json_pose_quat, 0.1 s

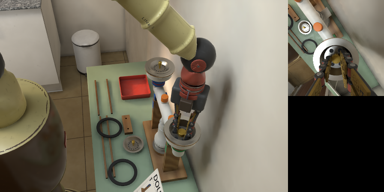R 582 -171 328, -1 0 -100, 85 -53 -1, 22. Camera 351 -675 1011, 15 69 -71, 98 -19 2
{"arm": {"position": [0.582, -0.171, 0.328], "rotation": [0.003, -0.874, -0.486, 0.006], "gripper": 0.022}}

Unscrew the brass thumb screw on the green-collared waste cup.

{"arm": {"rotation": [0.006, -0.734, -0.680, 0.004], "gripper": 0.014}}
